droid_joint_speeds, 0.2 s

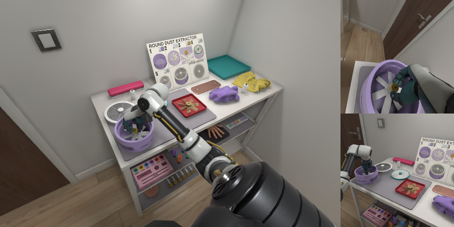R joints 19 32 106 52 -86 -26, 498 -315 866, 0 -1 -100, 78 63 -1, 20, tips 16 28 125, 24 64 126, 6 64 126, -10 40 66, -21 39 60. Torso joints 321. Base. Head -47 42. Camera 75 -66 1425, 47 -54 -69, -73 -68 4

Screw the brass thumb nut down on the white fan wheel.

[-0.12, -0.03, 0.15, -0.29, 0.14, 0.49, 0.95, 0.001, 0.020, -0.009, 0.000, -0.004, -0.004, 0.000, -0.004, -0.008, 0.000, 0.000, 0.000, -0.002, 0.000, -0.006, 0.000, 0.000, 0.000, 0.00, 0.00, 0.00]
